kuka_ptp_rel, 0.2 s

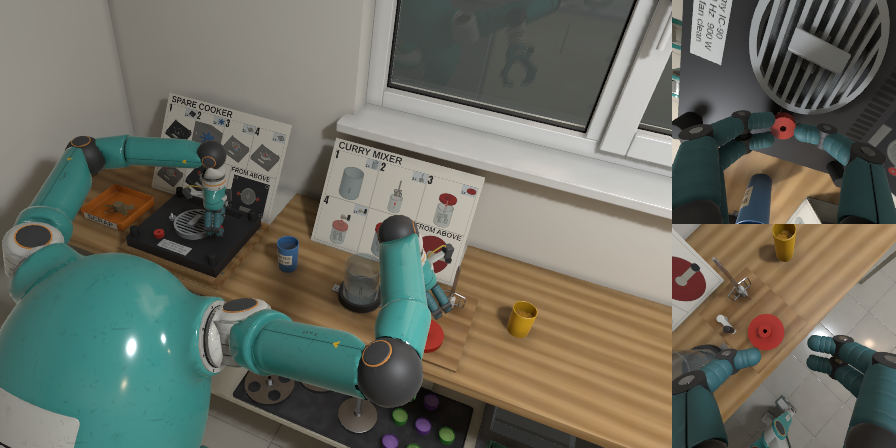R joints 99 138 -60 128 -86 76 -22, 381 -521 200, 33 -33 -88, -71 -70 0, 45, tips 0 -32 130, 12 31 131, -12 30 131. L joints 117 54 -74 98 -85 91 88, 523 87 70, 0 0 -100, 95 30 0, 18, tips 0 19 130, 12 -17 131, -12 -17 131. Torso joints 337. Base. Camera -462 -585 1043, 74 25 -63, 36 -93 6

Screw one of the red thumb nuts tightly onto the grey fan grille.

R: PTP_REL {A1 0.08, A2 -0.02, A3 0.31, A4 -0.22, A5 0.20, A6 0.26, A7 -0.16}
R: GRIP(45.1)
L: PTP_REL {A1 1.11, A2 0.13, A3 -1.14, A4 -0.27, A5 0.93, A6 -0.59, A7 1.21}
L: GRIP(17.7)
L: SET_thumb({thumb_x 0.0, thumb_y -1.2, thumb_z -0.7})
L: SET_index({index_x 0.0, index_y -1.2, index_z -0.5})
L: SET_middle({middle_x 0.0, middle_y -0.6, middle_z -1.0})
SET_torso({t1 -1.8})
